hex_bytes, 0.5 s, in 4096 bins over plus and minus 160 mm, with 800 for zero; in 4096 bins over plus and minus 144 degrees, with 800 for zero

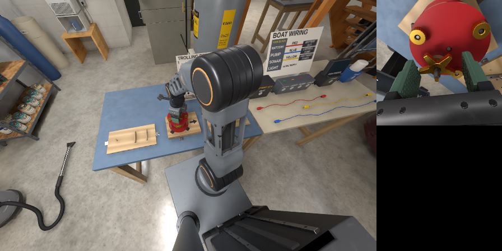R -56 563 416, -1 100 0, 30 0 95, 66. Base. Head -22 58. Camera 1536, 0 85 53, 100 0 0

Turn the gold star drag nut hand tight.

8187EE8048047FE4AD4BD800800800800800
